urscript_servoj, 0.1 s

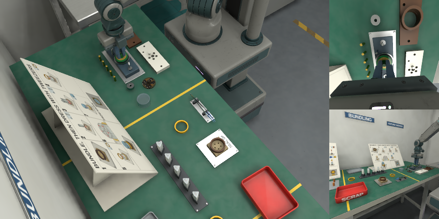R joints -30 7 -32 123 5 51 85, 434 1 52, 0 -1 -100, -100 -1 0, 10. Torso joints 345. Camera 697 757 980, -25 -44 -86, -83 56 -5
servoj([-0.5228, 0.1290, -0.5525, 2.1501, 0.0798, 0.8826, 1.4888])
rq_move(233)
set_torso([0.345])

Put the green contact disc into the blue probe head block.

servoj([-0.5510, 0.1332, -0.5817, 2.1567, 0.0866, 0.8741, 1.4830])
rq_move(239)
